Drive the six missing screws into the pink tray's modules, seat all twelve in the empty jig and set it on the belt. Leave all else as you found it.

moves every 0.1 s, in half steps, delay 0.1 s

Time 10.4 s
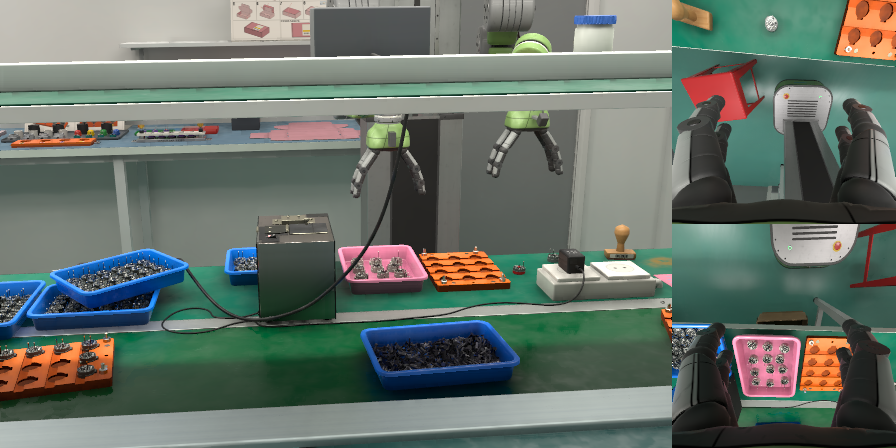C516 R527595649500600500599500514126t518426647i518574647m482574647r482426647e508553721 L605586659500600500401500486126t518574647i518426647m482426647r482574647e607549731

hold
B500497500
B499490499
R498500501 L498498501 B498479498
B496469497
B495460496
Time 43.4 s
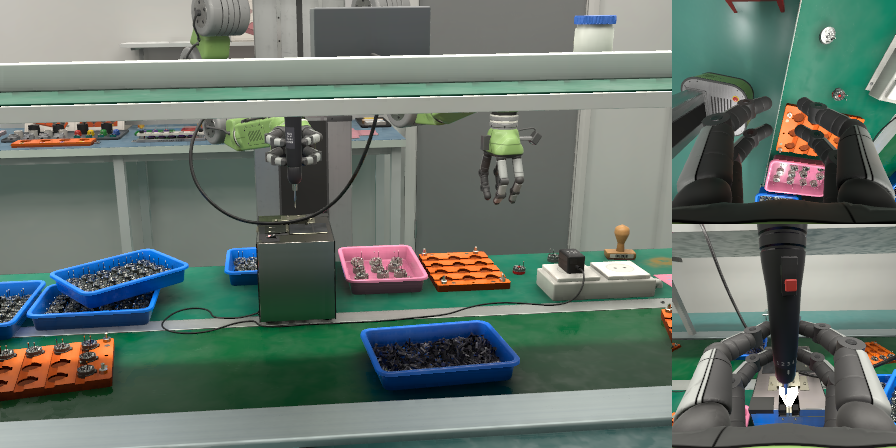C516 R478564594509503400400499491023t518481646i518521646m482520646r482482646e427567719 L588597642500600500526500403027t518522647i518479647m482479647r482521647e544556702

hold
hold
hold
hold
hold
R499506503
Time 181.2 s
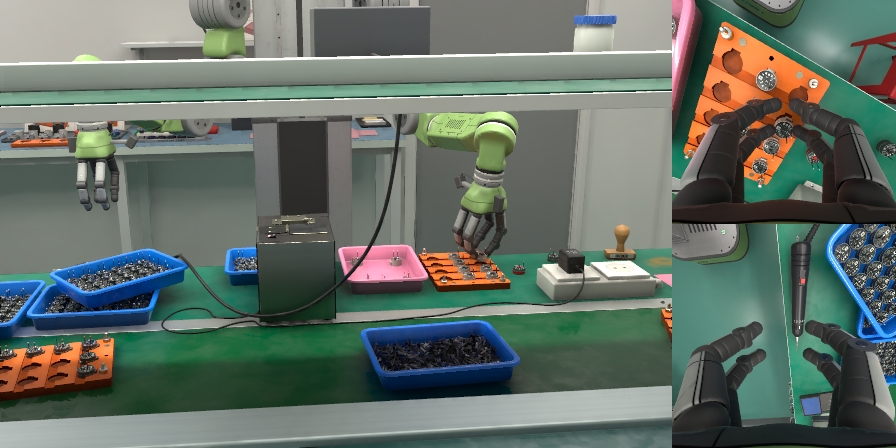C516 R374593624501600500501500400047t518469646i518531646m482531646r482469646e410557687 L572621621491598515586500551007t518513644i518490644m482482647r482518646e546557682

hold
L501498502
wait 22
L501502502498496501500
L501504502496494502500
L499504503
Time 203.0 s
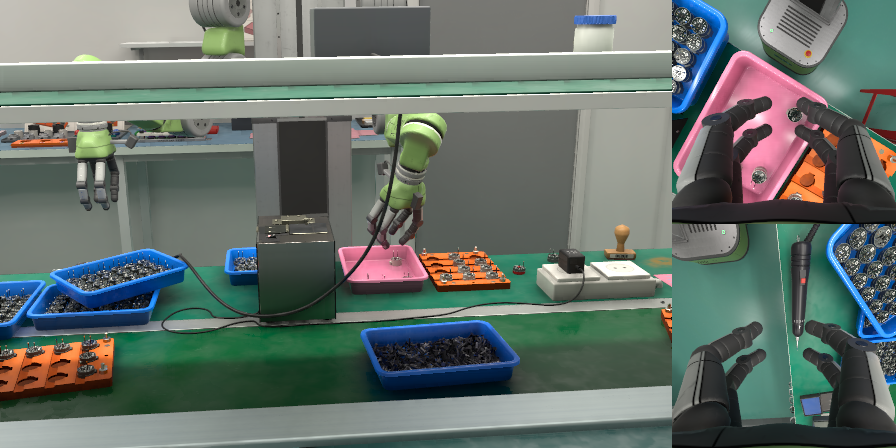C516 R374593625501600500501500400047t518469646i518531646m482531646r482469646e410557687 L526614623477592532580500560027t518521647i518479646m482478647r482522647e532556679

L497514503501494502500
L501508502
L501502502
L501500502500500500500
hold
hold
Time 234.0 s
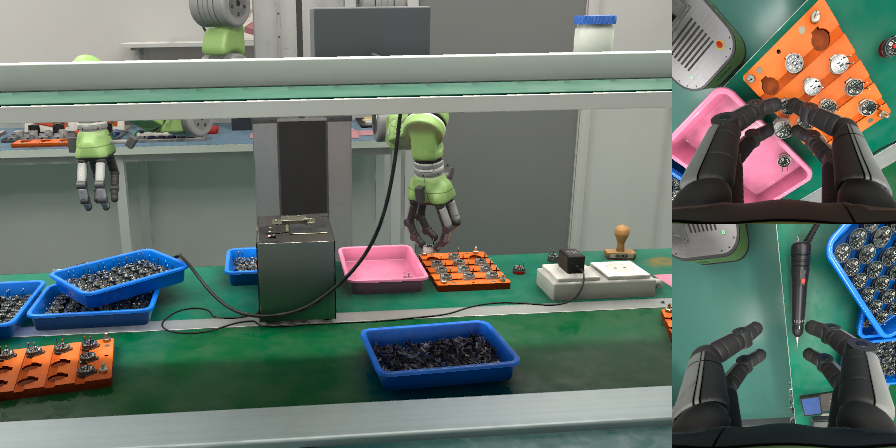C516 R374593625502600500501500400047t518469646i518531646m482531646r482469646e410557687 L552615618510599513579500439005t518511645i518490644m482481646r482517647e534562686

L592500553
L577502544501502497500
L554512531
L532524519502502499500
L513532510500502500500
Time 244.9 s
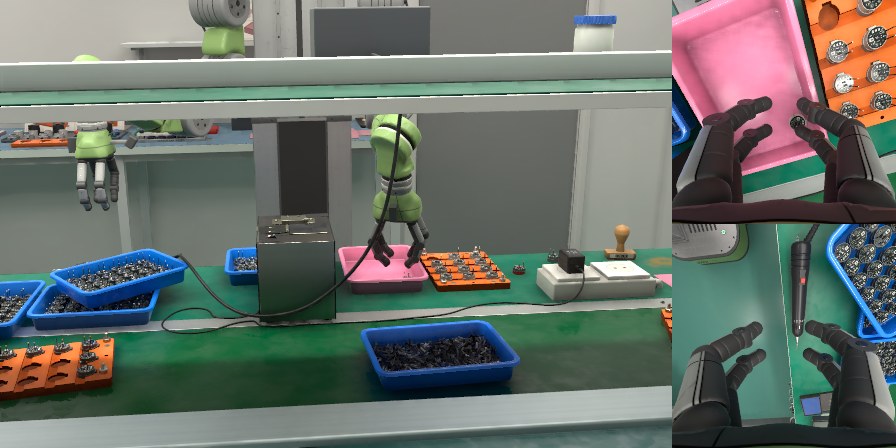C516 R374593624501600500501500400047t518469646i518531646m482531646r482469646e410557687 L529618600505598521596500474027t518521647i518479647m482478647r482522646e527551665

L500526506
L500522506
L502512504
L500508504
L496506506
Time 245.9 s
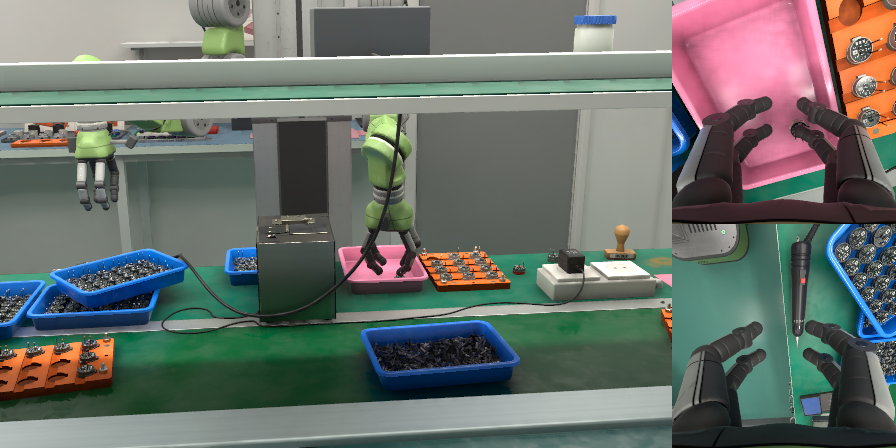C516 R374593625501600500501500400047t518469646i518531646m482531646r482469646e410557687 L525623602506598520597500474027t518521647i518479647m482478647r482521646e525553667

L480502515
L488502512
Lr500501501
hold
hold
L502484504r500502501
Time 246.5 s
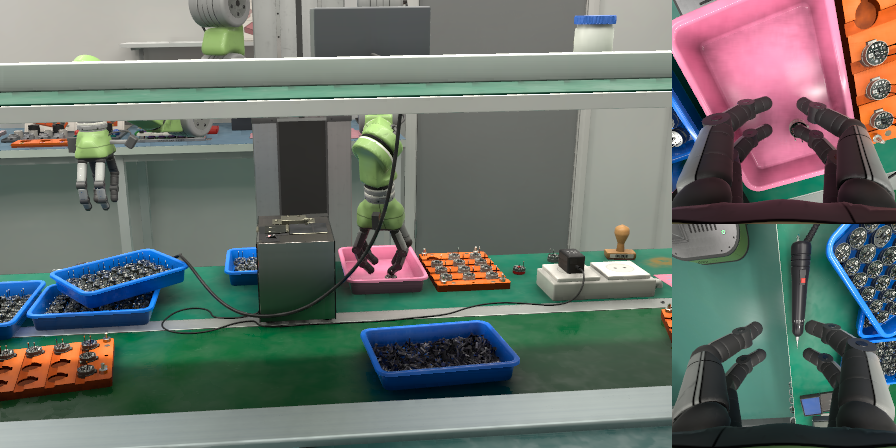C516 R374593625502600500501500400047t518469646i518531646m482531646r482469646e410557687 L522623604506598520596500474027t518521647i518479647m482478647r482521646e523555669

L503466503501502502500
L506456498504518498500
L512460497507536497500r500500499
L516474491510562494500
L521490489513582490500
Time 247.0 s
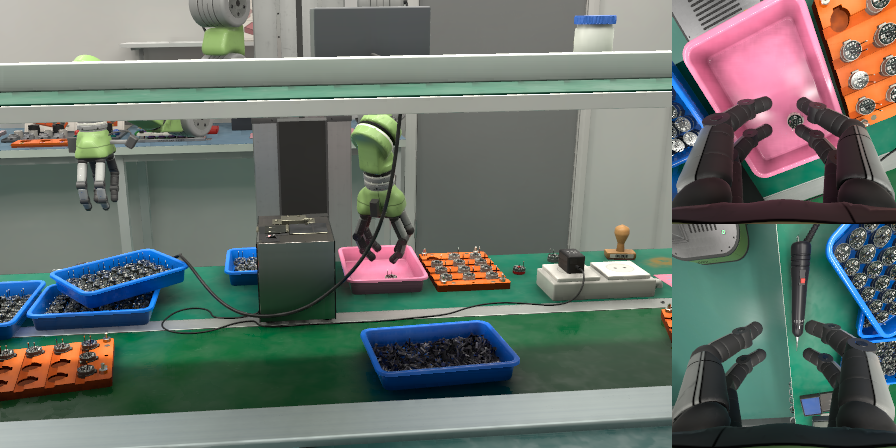C516 R374593624501600500501500400047t518469646i518531646m482531646r482469646e410557687 L523615603509597521592500461027t518521647i518479647m482478647r482522647e523552667

L522496486514590487500
L520498485512588486500
L515504489508574488500
L511508495504554490500
L508512499500528494500
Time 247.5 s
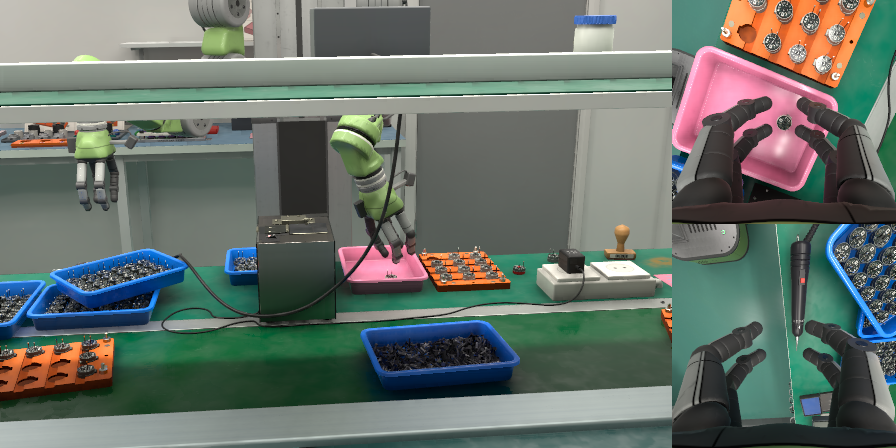C516 R374593624501600500501500400047t518469646i518531646m482531646r482469646e410557687 L529615599535592515538501407027t518521647i518479647m482478647r482522646e518550666

L504518500499510498500
hold
L501502502
hold
hold
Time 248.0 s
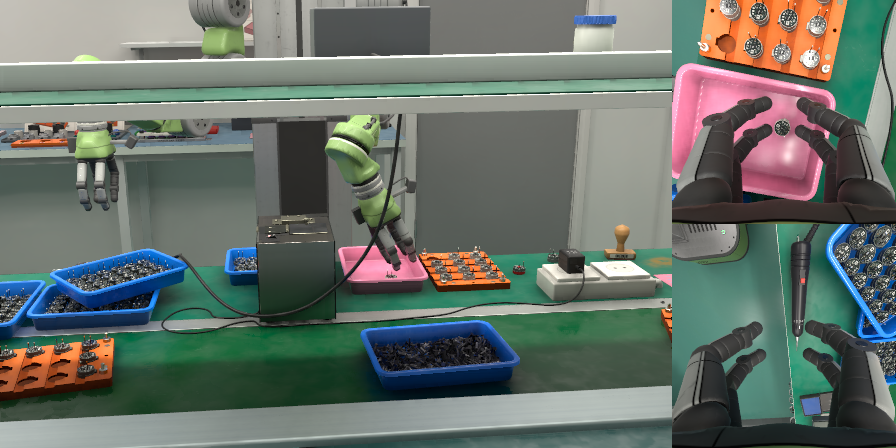C516 R374593624501600500501500400047t518469646i518531646m482531646r482469646e410557687 L530618598539591510525500403027t518521647i518479647m482478647r482522646e518552668

hold
hold
hold
L499514503
L497528503
L497530503
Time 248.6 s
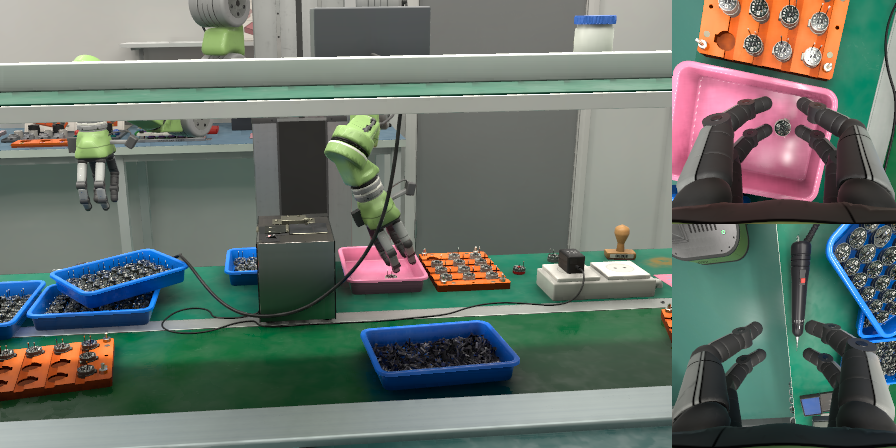C516 R374593624501600500501500400047t518469646i518531646m482531646r482469646e410557687 L529620599539591511525500403027t518521647i518479647m482478647r482522646e517552668

L499524503t500497500i500503500m500503500r500498500
L501516502t500495500i500505500m500505500r500496500
Lt500495500
Lt500495500i500505500m500505500r500496500
L502500504t500498499i500502499m500503499r500498499
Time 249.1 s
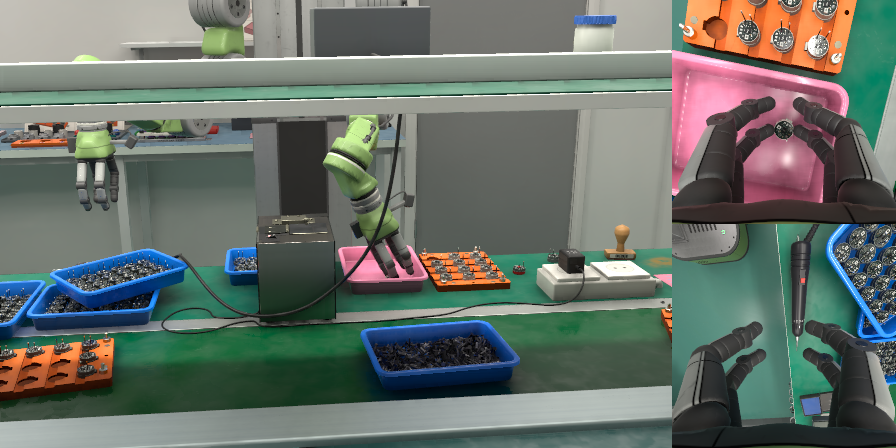C516 R374593624501600500501500400047t518469646i518531646m482531646r482469646e410557687 L529625599539591510525500403018t518516647i518483647m482481647r482520646e517552667

Lt500496498i500506498m500508497r500493498
Lt500496498i500506497m500508497r500492497
Li500505498m500508497
L503496501
L501480502
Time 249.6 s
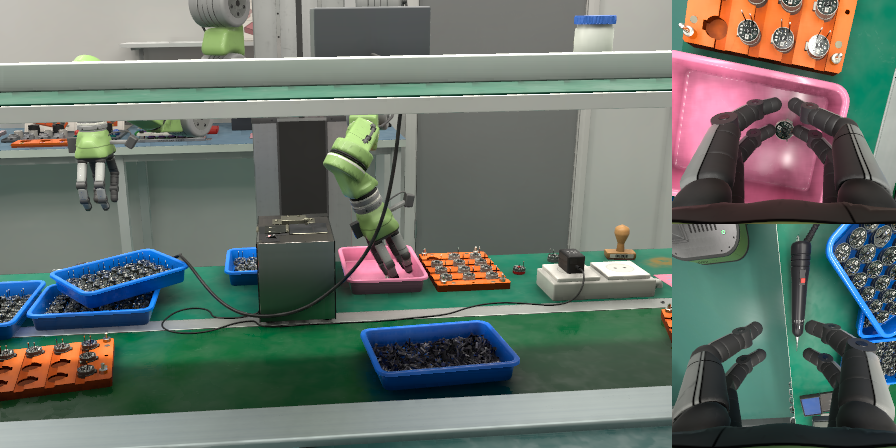C516 R374593624502600500501500400047t518469646i518531646m482531646r482469646e410557687 L529625599539591510525500403006t518511645i518490644m482483646r482519646e517552667

L502460504500498500500
L506450508500490500500
L513450514500478500500
L521468528500456500500
L528488540500436500500
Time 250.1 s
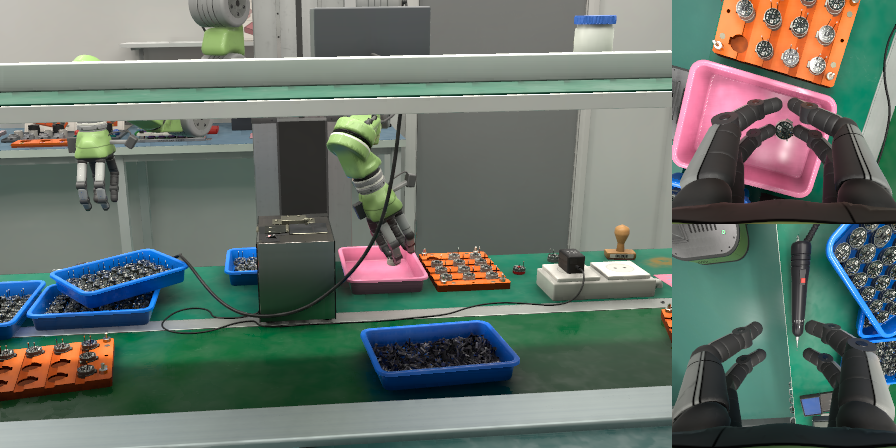C516 R374593625502600500501500400047t518469646i518531646m482531646r482469646e410557687 L530614601538592515537500407005t518511645i518490644m482483646r482519646e518551668

L536498550502416499500
L541500556502402499500
L542498558500396500500
L542498558501396502500
L540500559503398501500
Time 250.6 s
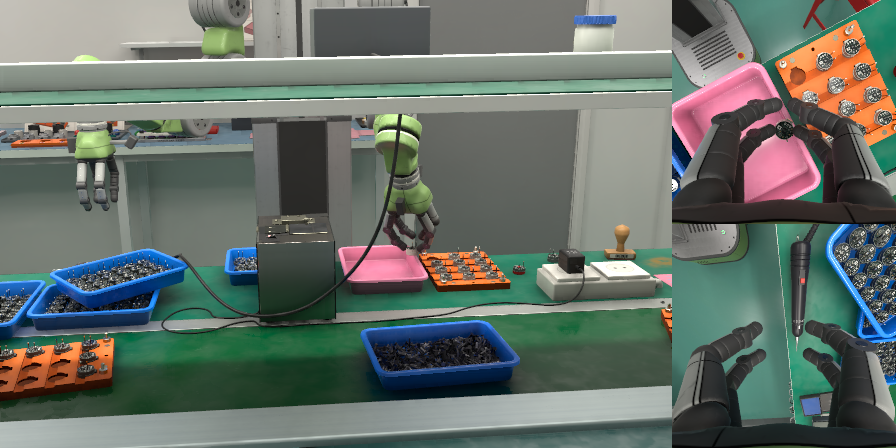C516 R374593624502600500501500400047t518469646i518531646m482531646r482469646e410557687 L539614615513592538595500468005t518511645i518490644m482483646r482519646e527552669

L538498555503398501500
L535498548502408499500
L530500540502424499500
L521512528500448500500
L511524517500468500500
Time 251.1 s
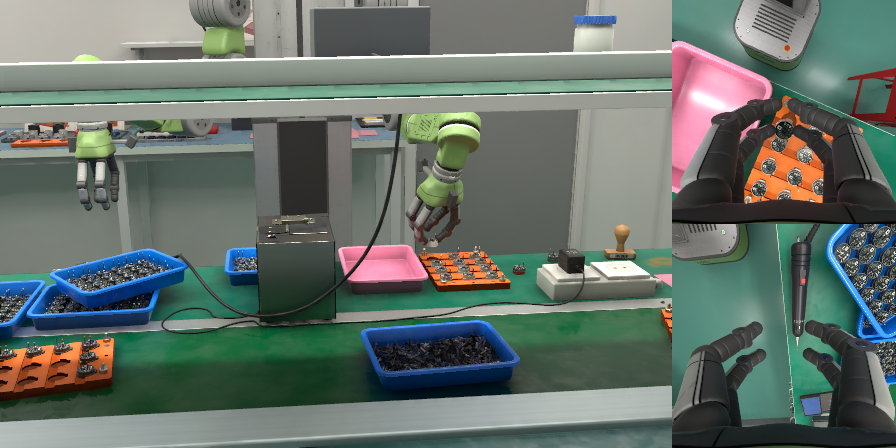C516 R375593625501600500501500400047t518469646i518531646m482531646r482469646e410557687 L548614628480592535587500549005t518511645i518490644m482483646r482519646e539554679

L504530509
L502528504500496500500
L501516502
Le501464493
L501498502
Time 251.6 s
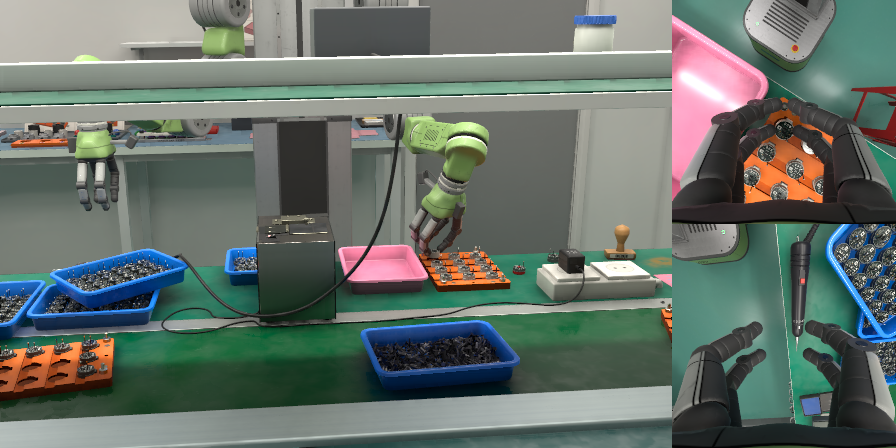C516 R374593624501600500501500400047t518469646i518531646m482531646r482469646e410557687 L548621629477591533581500558005t518511645i518490644m482483646r482519646e540560682

hold
hold
Le503462492
Le503460492
Le503460492
Le503460492
Le503460492
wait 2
L498500501
L496500502
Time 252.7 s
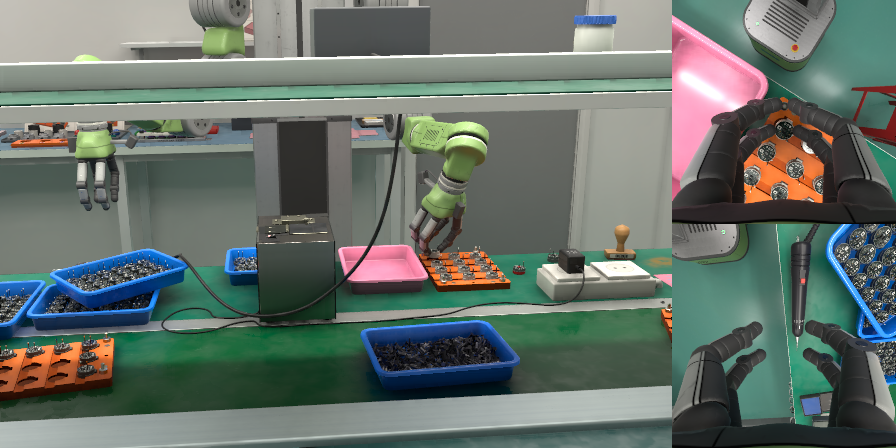C516 R374593624501600500501500400047t518469646i518531646m482531646r482469646e410557687 L548621629477592533581500558005t518511645i518490644m482483646r482519646e540560682

L496500502500498500500
L499502503
L501502502
L501502502
L501502502
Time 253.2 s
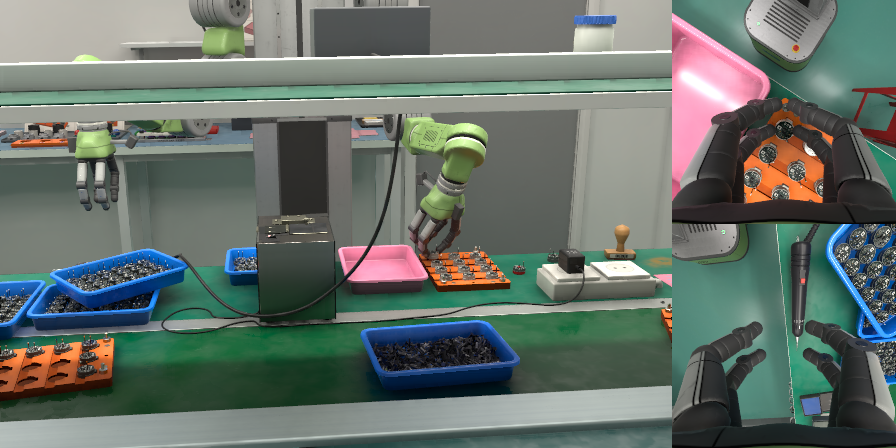C516 R374593624501600500501500400047t518469646i518531646m482531646r482469646e410557687 L548621629476591533581500559005t518511645i518490644m482483646r482519646e540561682

L501502502
L501502502
hold
hold
hold
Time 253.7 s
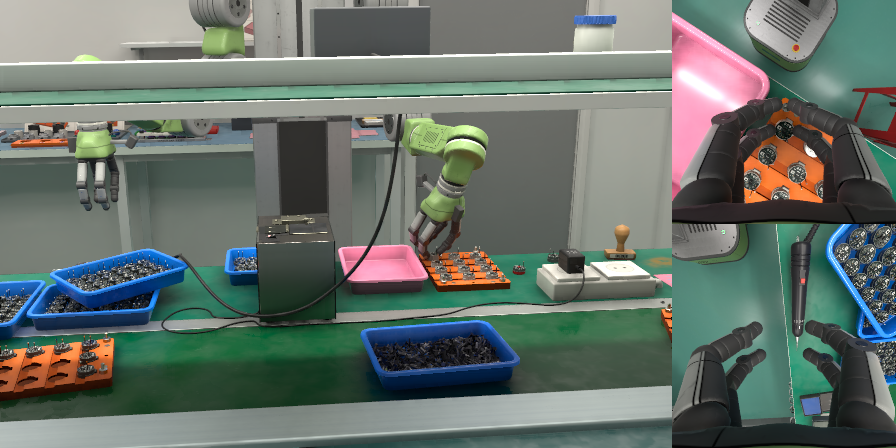C516 R374593624501600500501500400047t518469646i518531646m482531646r482469646e410557687 L548622629476591533581500559005t518511645i518490644m482483646r482519646e540561682

L502500504
L502500506
Lt500503501i500497501m500505499r500495499
Lt500507502i500492502m500500499r500499500
Lt500510502i500489503m500496501r500502501
Li500491502m500496500r500503500
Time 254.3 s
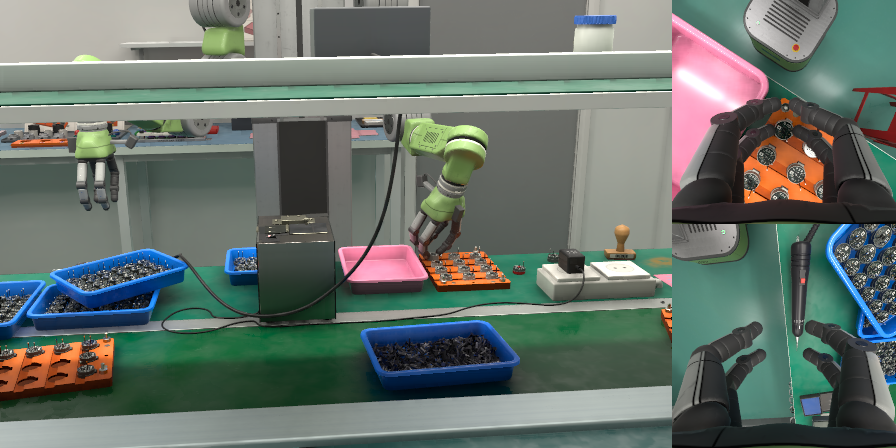C516 R374593624501600500501500400047t518469646i518531646m482531646r482469646e410557687 L548622629476591533581500559010t518514646i518488645m482482647r482519646e540561683

Lr500503500
Lr500502500
hold
Li500499500
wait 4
L501496502
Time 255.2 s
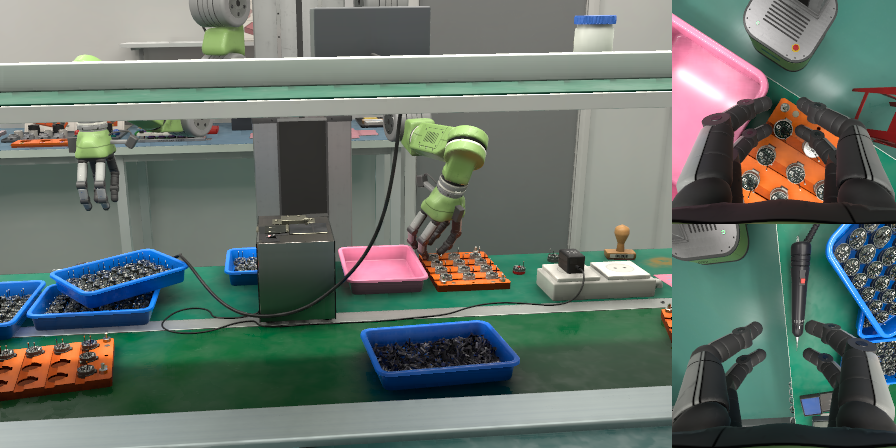C516 R374593624501600500501500400047t518469646i518531646m482531646r482469646e410557687 L548623629476591533581500559027t518521647i518478647m482478647r482522647e540561683

L501492502
L499476503
L499456503t500503500i500497500m500498500r500502500
L503434501497504499500t500508500i500492500m500492500r500508500
L509420496494510496500t500514500i500487500m500487500r500513500
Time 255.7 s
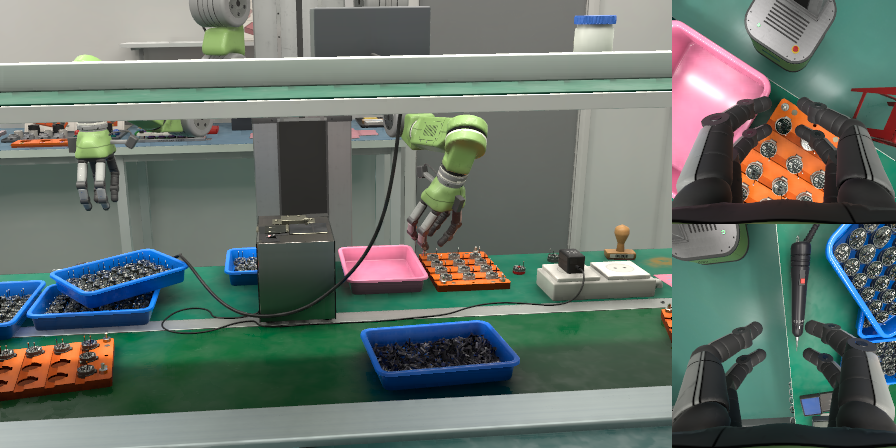C516 R374593624501600500501500400047t518469646i518531646m482531646r482469646e410557687 L548616629477592532581500558030t518523647i518477647m482477647r482523647e540559683

L523430482480526489500t500517500i500483500m500483500r500517500
L538450467464542482500t500518500i500482500m500482500r500518500
L548476458455550480500t500518500i500481500m500481500r500519500
L551496457451552482500t500518500i500481500m500481500r500519500
L544504466459544489500t500518500i500481500m500481500r500519500
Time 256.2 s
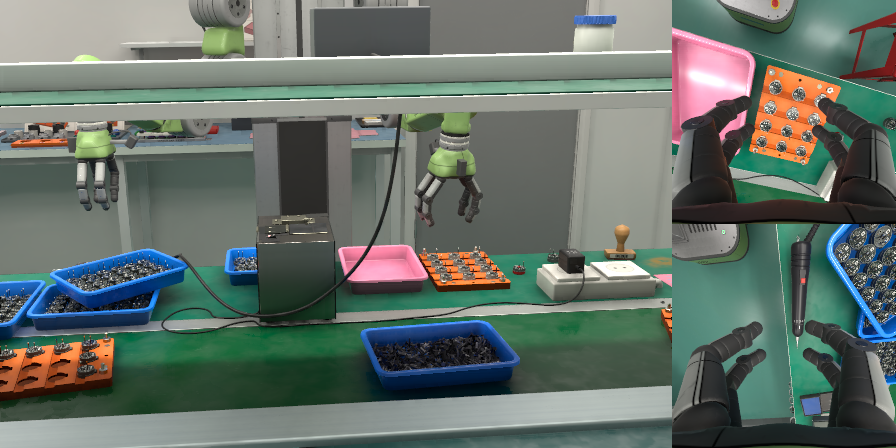C516 R374593625501600500501500400047t518469646i518531646m482531646r482469646e410557687 L557603621497600509596501528080t518549647i518453647m482453647r482547647e538554687

L533504475469532493500t500519499i500481499m500481499r500519499
L517502489481516497500t500515500i500482499m500482499r500518499
L506500498
Lt500506500
Lt500502499
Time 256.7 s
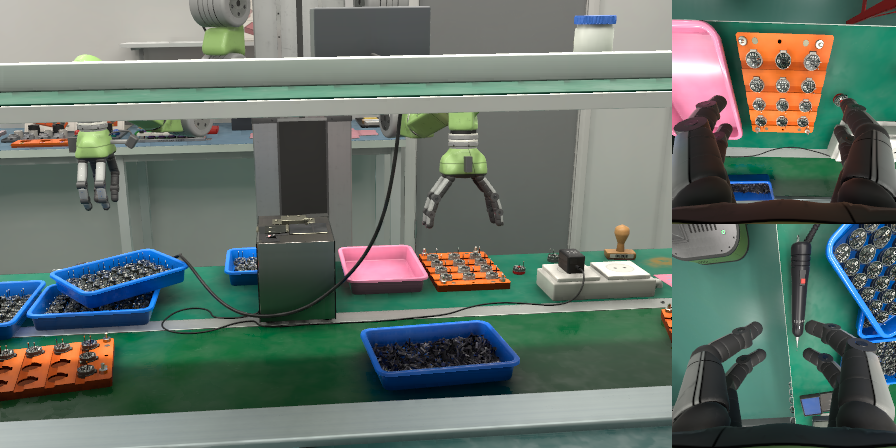C516 R374593625501600500501500400047t518469646i518531646m482531646r482469646e410557687 L563604615501599489600500508126t518572647i518427646m482427646r482573646e539561693

hold
hold
Lt500501500
Lt500505498i500495498m500495498r500505498
Lt500514492i500486493m500486493r500514493
Lt500521486i500477487m500477487r500523487
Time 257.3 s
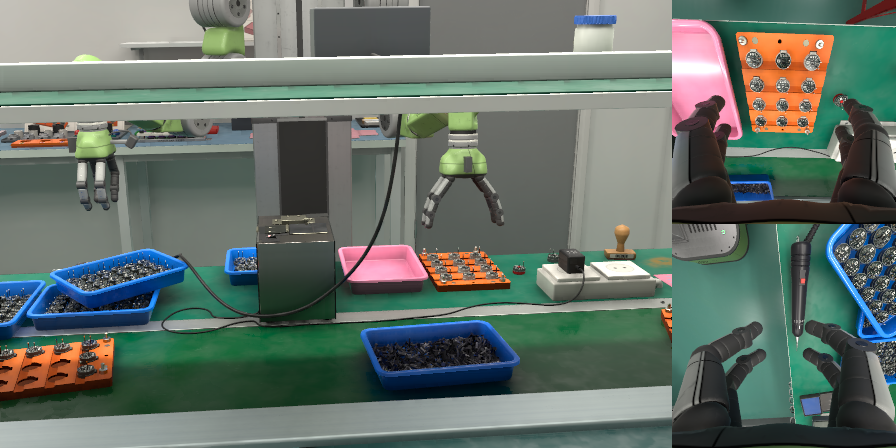C516 R374593624501600500501500400047t518469646i518531646m482531646r482469646e410557687 L563604615501599489600500509126t518575646i518425646m482425646r482575646e538561693

Lt500522483i500477484m500477484r500523484
Li500483488m500484488r500516488
hold
Lr500504497
hold
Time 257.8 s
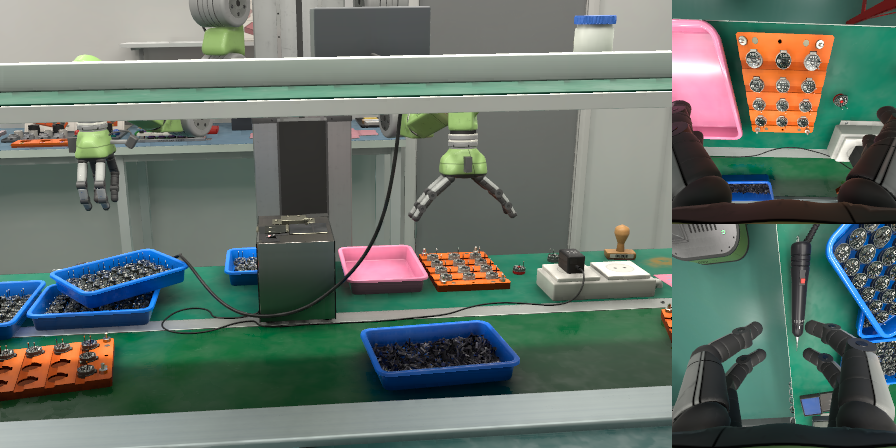C516 R374593624501600500501500400047t518469646i518531646m482531646r482469646e410557687 L563604615501599490600500509126t518601627i518398629m482399630r482600630e538561693

L501502502t500497502i500504502m500503502r500496502
L500514500503500501500t500491507i500510506m500510506r500489507
L502526499506500500500t500488511i500513508m500513509r500487509
L503532497506500500500t500489510i500512508m500512508r500492505
L503532497507500501500t500497501i500505503m500505503r500494503
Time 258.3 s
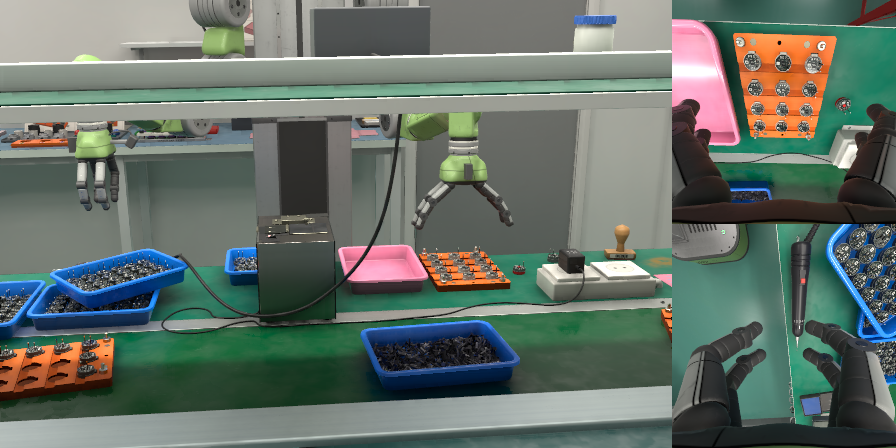C516 R374593625501600500501500400047t518469646i518531646m482531646r482469646e410557687 L564608615501600493600500509126t518591635i518408635m482408636r482592636e539561692

L503532497505500502500t500498501i500499499m500503502r500496502
L503532497504500500500t500498501i500502501
L503532497506500500500t500494504i500510505m500510505r500493504
L501532497506500500500t500500501i500503502m500501500r500500501
L502532499t500497502i500506503m500506503r500495503
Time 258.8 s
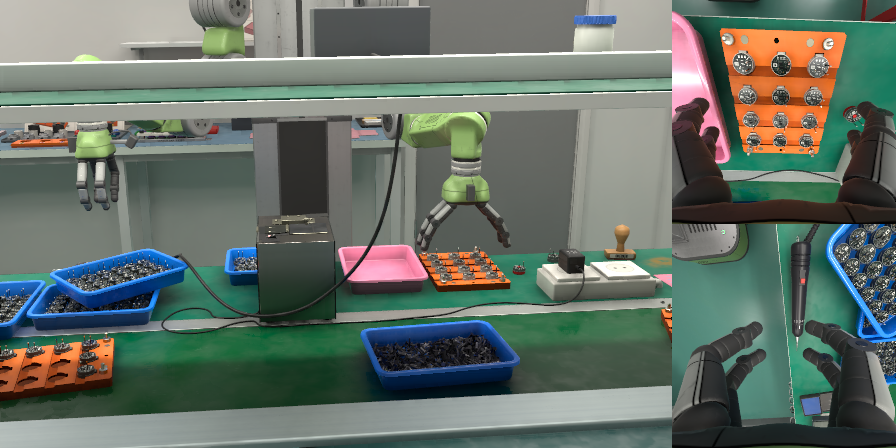C516 R374593625501600500501500400047t518469646i518531646m482531646r482469646e410557687 L564617614500600499600500509126t518585639i518415639m482417641r482584640e540561688

L501530502t500501499i500497499m500496498r500502499
L501528502
L501526502
L501522502t500501500r500502499
L501520502
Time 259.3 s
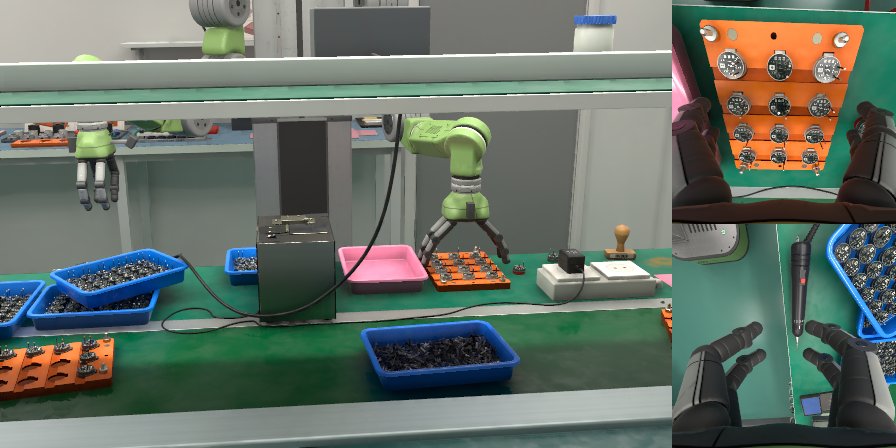C516 R374593625501600500501500400047t518469646i518531646m482531646r482469646e410557687 L564626613500600500600500509126t518586639i518414639m482414639r482585639e540562687

L499518503
L498514501t500497502i500504502m500503502r500498502
L496508502t500492505i500509505m500508505r500492505
L496504502t500487507i500513507m500512507r500487507
Lt500497502i500501501m500501501r500498501
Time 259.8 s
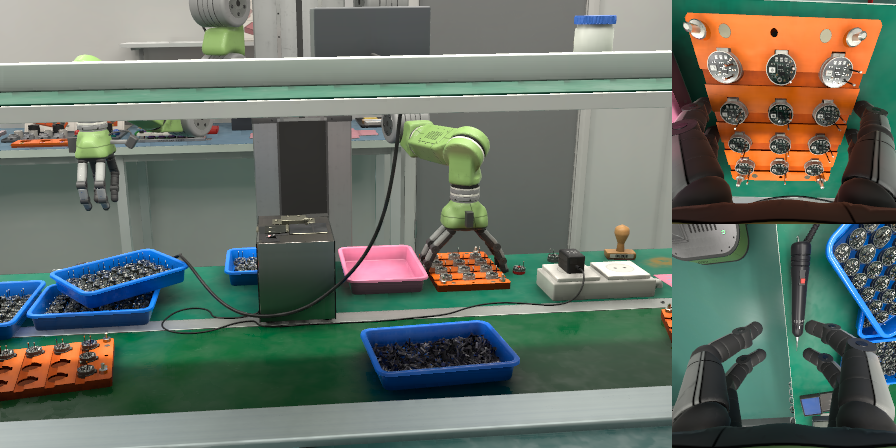C516 R374593624501600500501500400047t518469646i518531646m482531646r482469646e410557687 L564630613500600500600500509126t518582642i518418642m482418642r482583642e540563687

Lt500498500i500506502m500507502r500493502
Lt500491503i500518506m500518506r500483506
L501502502t500483505i500528508m500529508r500472508
hold
Lm500526507
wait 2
L501494502
L502484504
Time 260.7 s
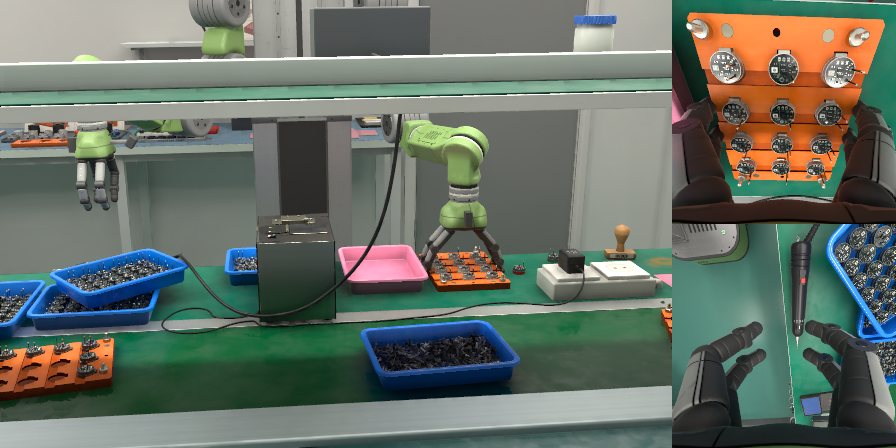C516 R374593625501600500501500400047t518469646i518531646m482531646r482469646e410557687 L563630613500600500600500509126t518578643i518422643m482422643r482578643e540563687

L503474501
L503466501
L500458506
L501456508
L505464513
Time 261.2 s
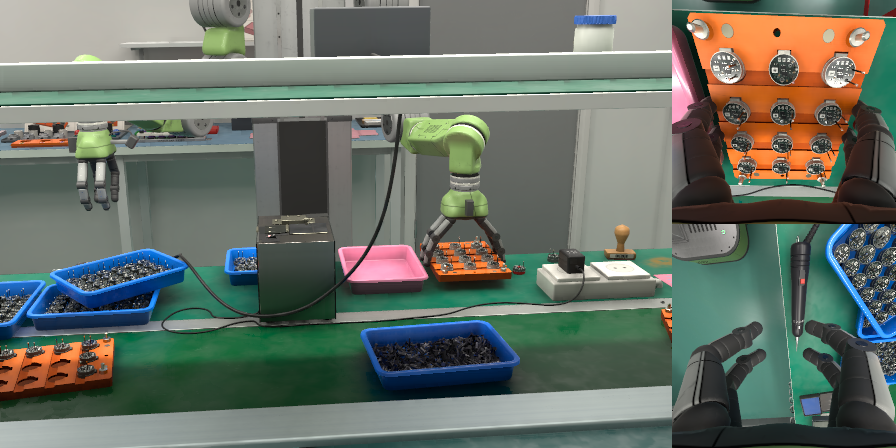C516 R375593624501600500501500400047t518469646i518531646m482531646r482469646e410557687 L564623614500600500600500509126t518578643i518422643m482422643r482578643e540562688

L508476518
L507486512
L504492505
hold
hold
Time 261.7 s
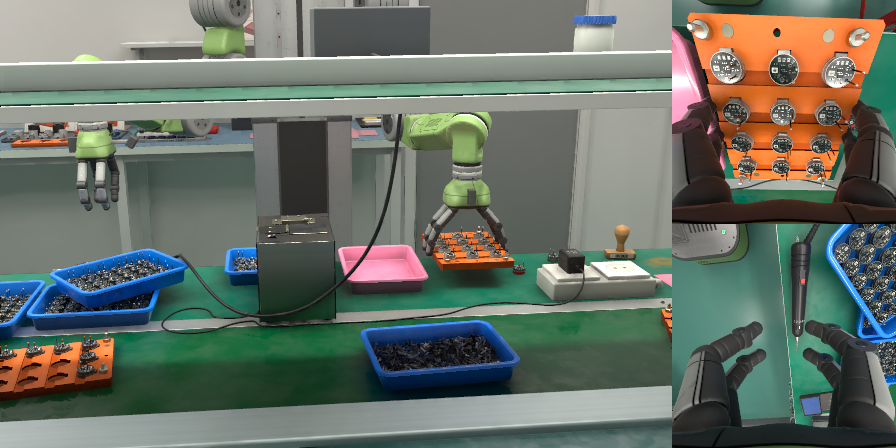C516 R375593624501600500501500400047t518469646i518531646m482531646r482469646e410557687 L565619617500600500600500509126t518578643i518422643m482422643r482578643e540562690

B502500500
B509501500
B518503500
B527504500
B536506500
B543507501
